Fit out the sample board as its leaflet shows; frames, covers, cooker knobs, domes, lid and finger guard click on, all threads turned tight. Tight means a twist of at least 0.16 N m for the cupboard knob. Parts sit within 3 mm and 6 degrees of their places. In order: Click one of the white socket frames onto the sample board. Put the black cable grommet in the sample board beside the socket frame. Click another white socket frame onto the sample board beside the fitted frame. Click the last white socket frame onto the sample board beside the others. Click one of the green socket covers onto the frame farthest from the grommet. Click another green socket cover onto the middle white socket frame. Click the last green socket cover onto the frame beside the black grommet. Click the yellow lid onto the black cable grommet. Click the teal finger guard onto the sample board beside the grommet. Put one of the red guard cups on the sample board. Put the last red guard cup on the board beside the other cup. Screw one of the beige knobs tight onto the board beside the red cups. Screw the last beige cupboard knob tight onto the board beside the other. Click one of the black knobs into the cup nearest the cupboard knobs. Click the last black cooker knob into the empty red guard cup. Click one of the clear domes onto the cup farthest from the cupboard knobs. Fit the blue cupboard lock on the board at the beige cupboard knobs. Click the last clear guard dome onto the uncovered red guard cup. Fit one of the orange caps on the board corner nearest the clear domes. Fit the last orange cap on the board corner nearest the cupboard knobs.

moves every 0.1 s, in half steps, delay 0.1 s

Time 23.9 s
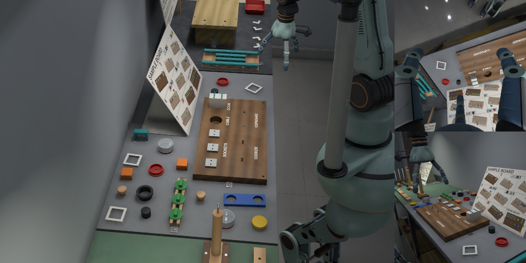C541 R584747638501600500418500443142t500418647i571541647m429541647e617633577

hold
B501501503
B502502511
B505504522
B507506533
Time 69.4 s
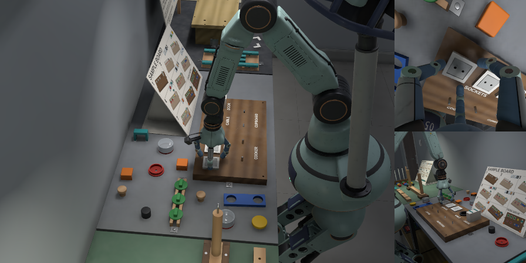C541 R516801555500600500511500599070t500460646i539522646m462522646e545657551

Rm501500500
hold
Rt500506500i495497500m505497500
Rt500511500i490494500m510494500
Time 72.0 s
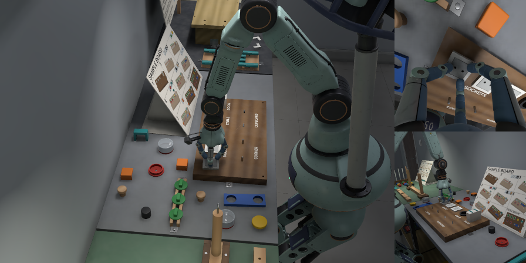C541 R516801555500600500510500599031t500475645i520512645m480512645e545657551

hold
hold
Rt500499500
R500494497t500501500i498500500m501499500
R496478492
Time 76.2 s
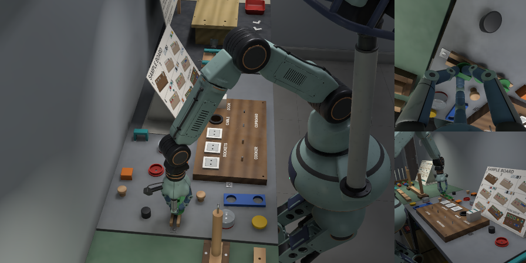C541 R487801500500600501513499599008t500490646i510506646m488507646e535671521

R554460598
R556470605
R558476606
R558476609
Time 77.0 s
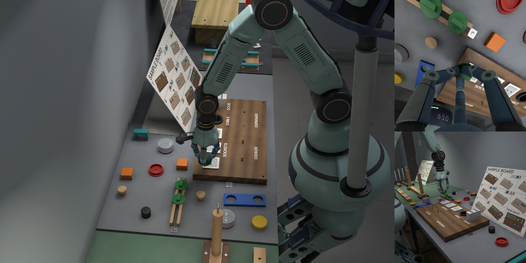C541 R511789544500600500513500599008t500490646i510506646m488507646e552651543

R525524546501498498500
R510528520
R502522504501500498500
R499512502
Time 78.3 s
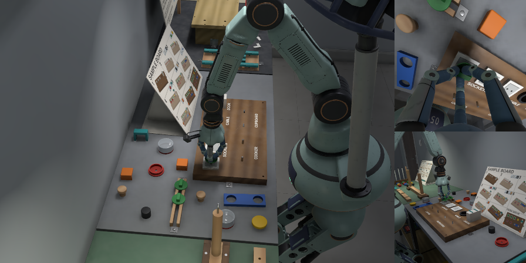C541 R516797552501600500512500599008t500490646i510506646m488507646e548653549

R500512500
R500512500t500514492i480489486m520488486
R500512500
R500510500
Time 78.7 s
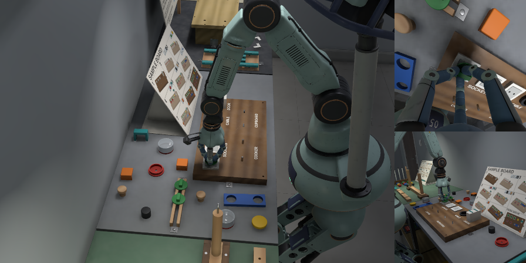C541 R516799552501600500512500599008t500490646i510506646m488507646e546655549

R500510500
R500512500
R500514500
R500518500
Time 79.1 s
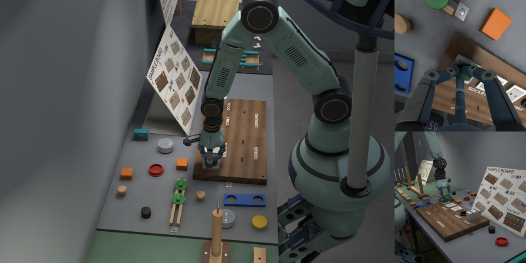C541 R516801552500600500512500599008t500490646i510506646m488507646e545656549

R500520500t500516491i481489487m519489488
R499500502
hold
R500502500
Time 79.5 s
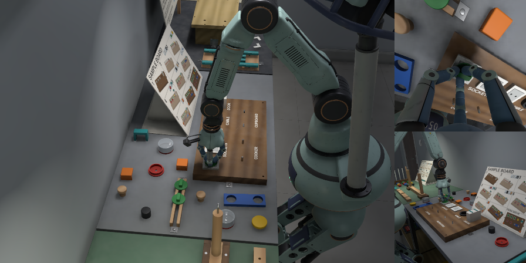C541 R516801552501600500512500599008t500490646i510506646m487507646e545656549

hold
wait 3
R502498501
R502496501
hold
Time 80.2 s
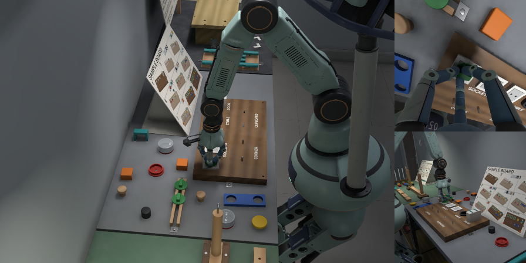C541 R516801552501600500512500599008t500490646i510506646m487507646e545656549

R500496500
hold
hold
R500500500
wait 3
R500498500t500510495i488493493m512493493
R500496500t500502499i498499499m502499499
Rt500498500i501501500m499501500
R500494500t500496500i503502500m497502500
R498480496t500491500i506504500m494504500
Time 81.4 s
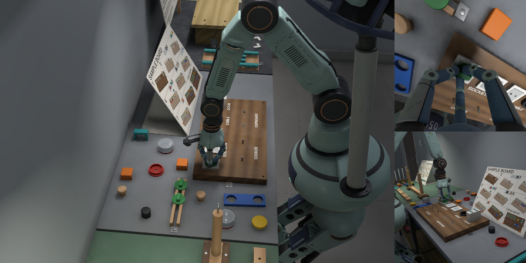C541 R516801552501600500512500599010t500489646i511507646m486508646e545656549

R491466486t500485500i512507500m488507500
R470462457501498498500t500488500i510505500m491505500
R447468427501496498500m496502500
R435476411500496500500
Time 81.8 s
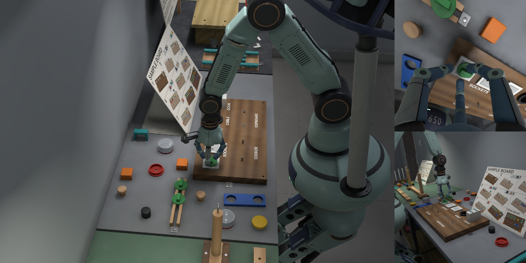C541 R513795548501600500512500599034t500475646i521512646m477513646e549653546

R431486405
R429494401497496500500
R432500404
R439512414
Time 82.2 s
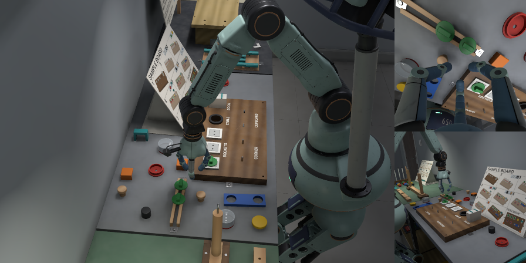C541 R498791528501600501509499600038t500473646i523513646m476513646e545656537

R452524434500498500500
R473532462
R488530486
R497520498
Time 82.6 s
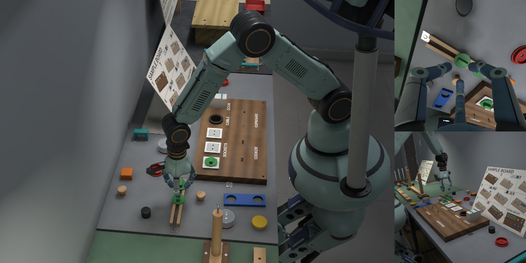C541 R488794514502600501508499600038t500473646i523513646m476513646e538664529

R500510500
hold
hold
hold
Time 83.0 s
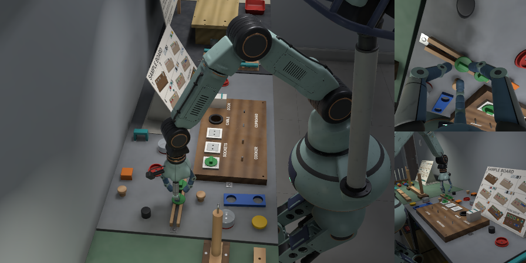C541 R487798513501600501508499600038t500473646i523513646m476513646e536666529

R502520501499506502500t500504500i496498500m504498500
R502540501499510502500
R500540503499508502500t500504500
R499528502t500504500i496498500m504498500
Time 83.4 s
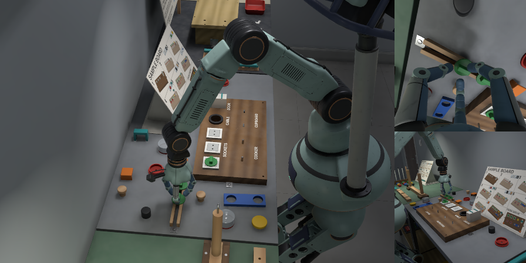C541 R488804513501600500512500599031t500476646i520512646m479512646e534668528

R500514500t500504500i496498500
Rt500504500i496498500m504498500
Rt500504500i496498500m504498500
Rt500504500i496498500
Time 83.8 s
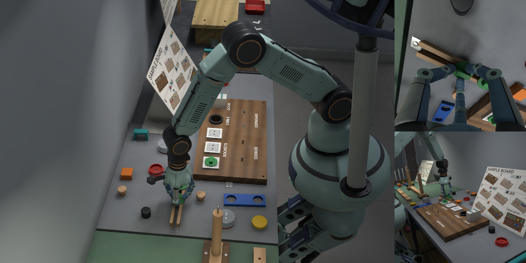C541 R488806513500600500513500599024t500481646i517510646m482510646e533671528

Rt500504500i496498500m504498500
Rt500504500i496497500m504498500
Rt500504500i496497500m504498500
Rt500504500i500499500m504498500
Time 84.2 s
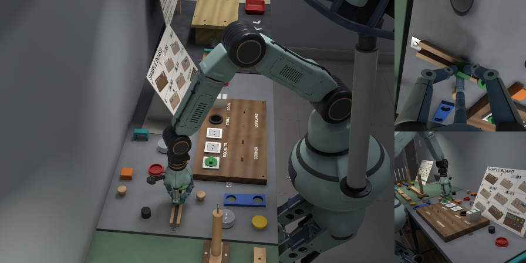C541 R487806513500600500513500599014t500486646i513508647m486508646e533670528

Rt500501500i499499500m501500500
Rt500506497i492495495m507495496
Rt500511493i484490490m514491491
Rt500516491i479487486m519488487
Ri481489488m518490488
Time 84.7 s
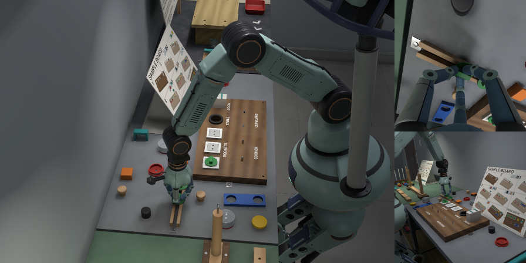C541 R487806513500600500513500599010t500488646i511507646m488507646e533671528

Rt500514492
hold
hold
R504480508
R510462520
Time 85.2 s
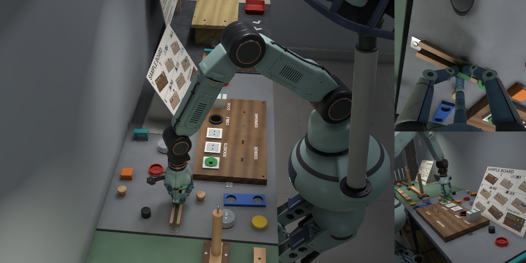C541 R488806513500600500513500599009t500489645i511507645m488506645e533671528

R527454550
R545456584
R553462605
R556470612
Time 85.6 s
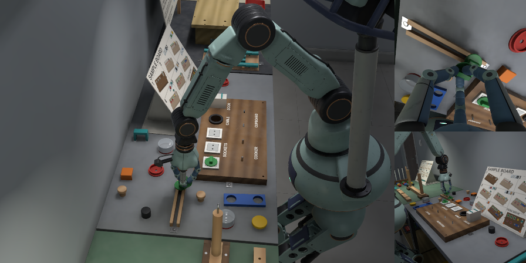C541 R495796527500600499513501599009t500489645i511507645m488506645e539662535

R557476613
R559478615502498497500
R560480616
R560484613
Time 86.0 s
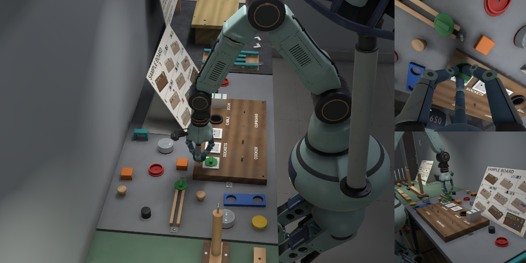C541 R507791551500600499512501599009t500489645i511507645m488506645e548653547

R553496603
R543510585
R526524555
R510532523
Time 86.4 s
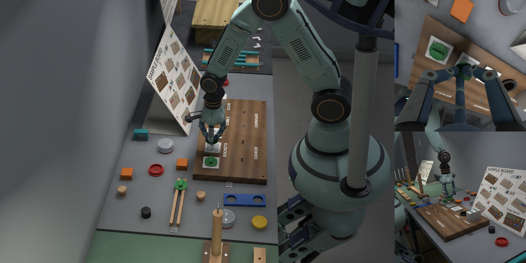C541 R518791571500600499512501599009t500489645i511507645m488506645e554650556

R502524507t500513493m519491489
R502512501
R500504500
R500504500
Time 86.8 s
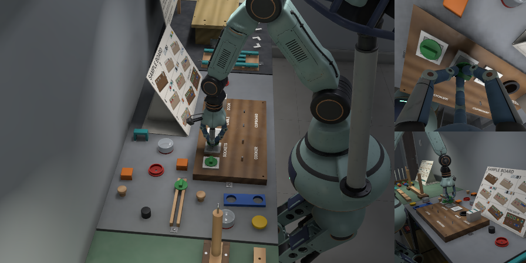C541 R518795573501600500512500599009t500489645i511507645m489506645e551653559

hold
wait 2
R500502500
R498504499
R498508499
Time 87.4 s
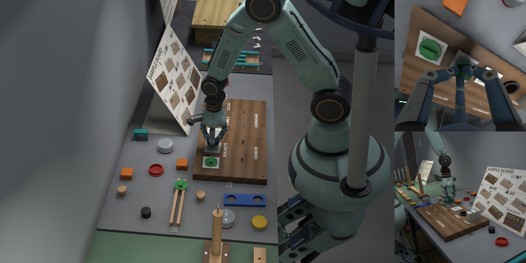C541 R518796573501600500512500599009t500489645i511507645m489506645e550654559

R501510498
R501512498
R500512500
R499512502
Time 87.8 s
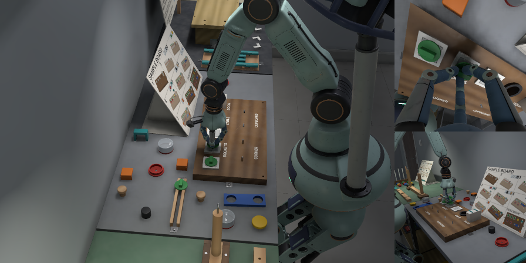C541 R518797572501600500512500599009t500489645i511507645m489506645e549655559

R500510500
R500510500
R500512500
R500512500
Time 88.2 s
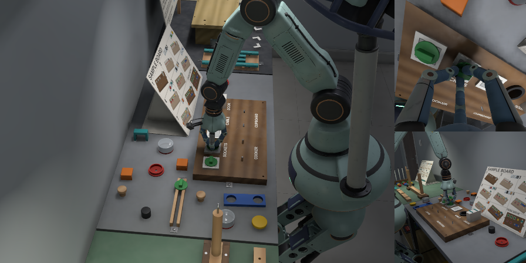C541 R518800572501600500512500599009t500489645i511507645m489506645e547657560

R500512500
R500518500
R500522500
R499500502m518490489
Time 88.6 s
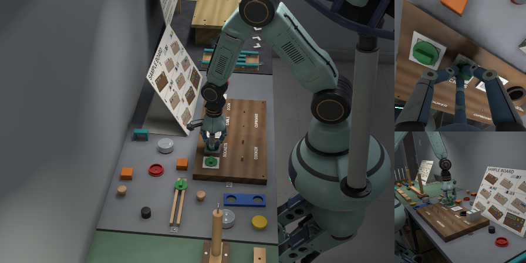C541 R518801572501600500512500599008t500489645i511506645m489506645e546657560

hold
hold
R500502500
hold
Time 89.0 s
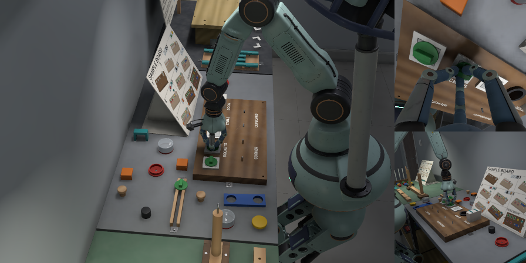C541 R518801572501600500512500599009t500488645i511506645m488506645e546657560

hold
R500498500
R500496500
hold
hold
R500500500
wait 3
R500498500t500508496i488493494m512494494
R500496500t500501499i498499499m502499499
Rt500498500i501501500m499501500
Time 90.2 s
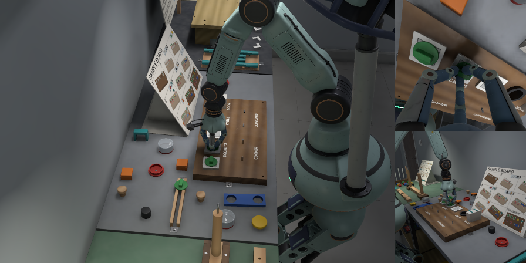C541 R518801572501600500512500599009t500488645i511506646m488506646e546657560

R498494499t500496500i503502500m497502500
R495480494t500492500i506504500m494504500
R489464482t500488501i511506500m489507500
R469462452500502500500i509505500m490506500
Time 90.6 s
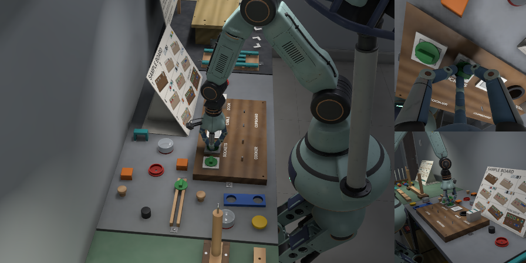C541 R518799572501600500512500599018t500483646i514508646m485508646e548656559

R446468419500506500500m494503500
R433478402500508500500t500498500m499501500
R430486394500508500500t500499500
R428492393500508500500t500499500
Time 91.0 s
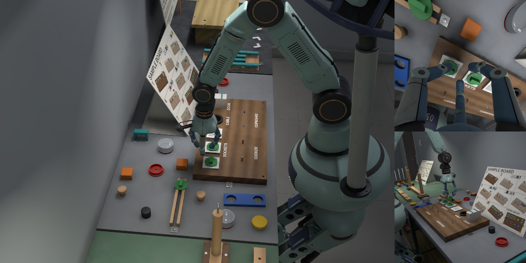C541 R510792560501600500515499599037t500474647i523513646m476513646e549653550

R431498395497508500500
R439512409497506500500
R451524425497504500500
R469530454499504502500
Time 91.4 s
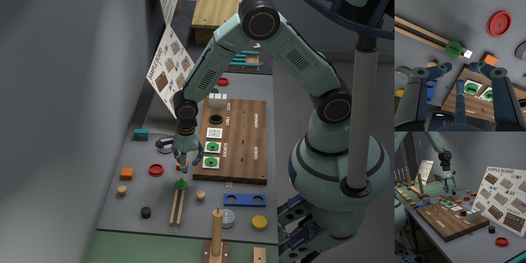C541 R493792535501600501521499598038t500473647i523513646m477513646e542658540

R488532483
R498524499
R500510500
R500504500
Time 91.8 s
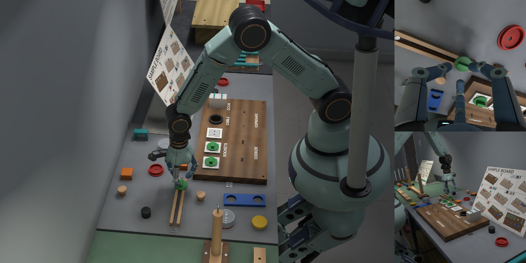C541 R489798529501600501523499597038t500473647i523513646m477513646e537664537

hold
hold
hold
R503520500500488500500t500505500i497498501m503498501
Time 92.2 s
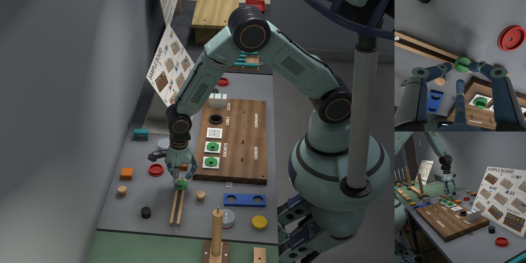C541 R489798529500600500522499597038t500473647i523513646m477513646e537664537

R504538501498478499500
R503538500498482499500t500505500i496498500m504498500
R500526500t500505500i495497500m505497500
R500514500t500505500i495497500m505497500
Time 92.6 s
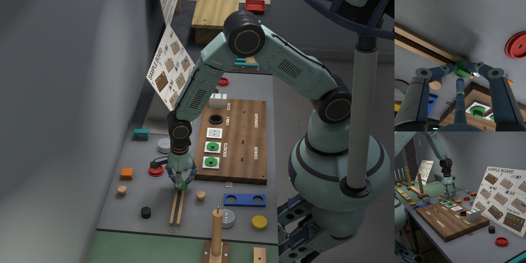C541 R490804529501600500512500599030t500478647i521512647m479512647e534668537

R500504500t500505500i495497500m505497500
Rt500505500i495497500m505497500
Rt500505500i495497500m505497500
Rt500505500i495497500m505497500
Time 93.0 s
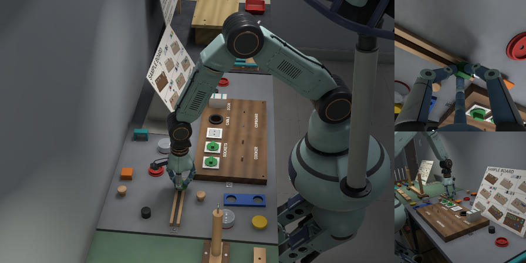C541 R489806529501600500511500599016t500485647i515508647m485508647e533669537

Rt500505500i495497500m505497500
Rt500501499i498499499m502499499
Rt500507496i490495494m510495494
Rt500513493i483490489m517490489
Rt500516491i479488486m521488486
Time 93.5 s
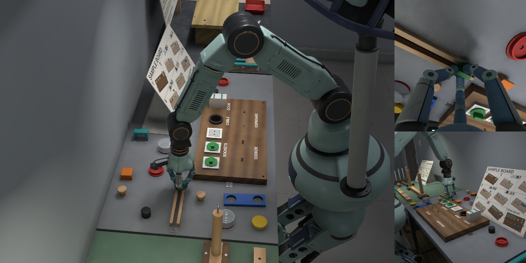C541 R489806529501600500511500599011t500487647i512507647m488507647e533669537

R502498501
R504480508
R509460522
R528452556
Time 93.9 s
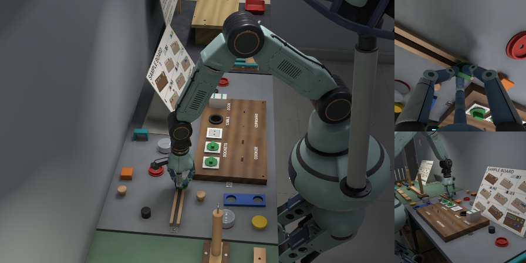C541 R490804530501600500511500599008t500489646i511506646m489506646e534667537

R546456592
R554464614
R556472618
R558476619
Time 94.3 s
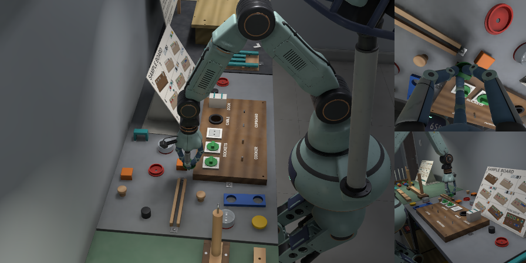C541 R498795547500600499511501599008t500489646i511506646m489506646e543658546

R560478620503500500500
R561480621
R558484619
R552496610
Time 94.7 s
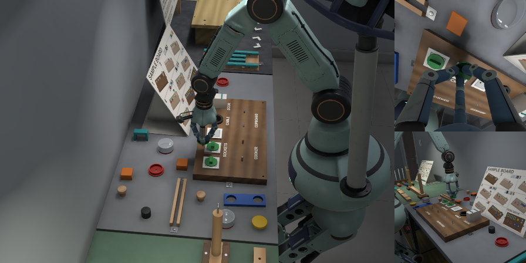C541 R509791570500600499512501599008t500489646i511506646m489506646e552652558

R546510595
R530524560
R512532527
R502524507
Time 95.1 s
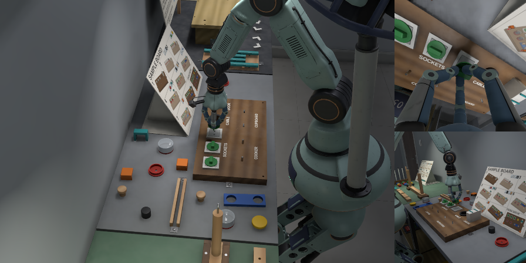C541 R520791592500600499512501599008t500489646i511506646m489506646e554653567

R502514501
R500506500
hold
hold
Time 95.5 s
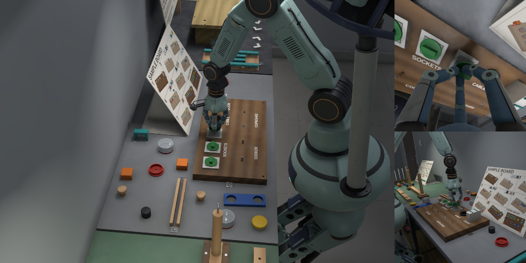C541 R521795593500600500512500599008t500489646i511506646m489506646e552655569

hold
R500502500
R498506499
R498510499
R500512500
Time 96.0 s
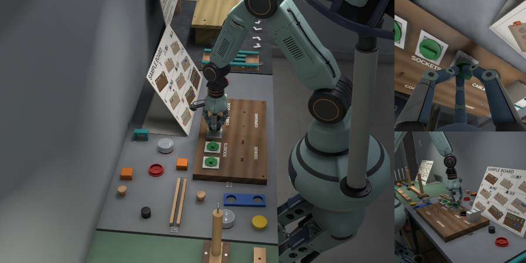C541 R521795593501600500512500599008t500489646i511506646m489506646e552655569

R500512500
R500510500
R500510500
R500512500
